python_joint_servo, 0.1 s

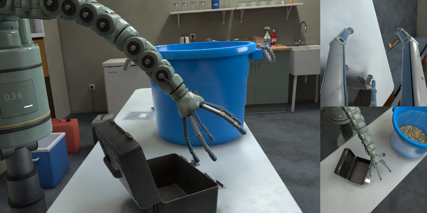R joints -32 33 -1 8 -5 4 71, 675 434 155, 51 34 -79, 78 -57 26, 182, tips 0 -100 191, 95 -31 192, 59 81 191, -59 81 192, -94 -30 192. Torso joints 343. Camera 1245 -320 531, -73 64 -25, 67 74 -7
arm.servo_j([-0.558, 0.572, -0.025, 0.145, -0.093, 0.061, 1.233])
arm.gripper.move(0.182)
arm.move_thumb(0.000, -0.100, 0.191)
arm.move_index(0.095, -0.031, 0.192)
arm.move_middle(0.059, 0.081, 0.191)
arm.move_ring(-0.059, 0.081, 0.192)
arm.move_little(-0.094, -0.030, 0.192)
torso.move(0.343)

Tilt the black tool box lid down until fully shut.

arm.servo_j([-0.573, 0.573, -0.018, 0.147, -0.094, 0.055, 1.235])
arm.move_thumb(0.000, -0.100, 0.192)
arm.move_middle(0.059, 0.081, 0.192)
arm.move_little(-0.094, -0.031, 0.191)
